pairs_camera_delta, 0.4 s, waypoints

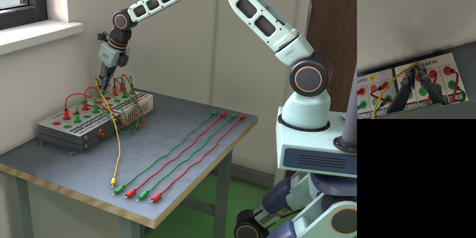R -273 -105 1582, -37 77 52, 48 -32 82, 10. Base. Camera 640, 3 -91 -40

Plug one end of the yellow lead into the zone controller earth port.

position x=+0 y=+0 z=+0 rotation rx=-0.1 ry=+0.2 rz=-0.2 grip=+15 | base forward=+0 left=+0 turn_left=+0.0
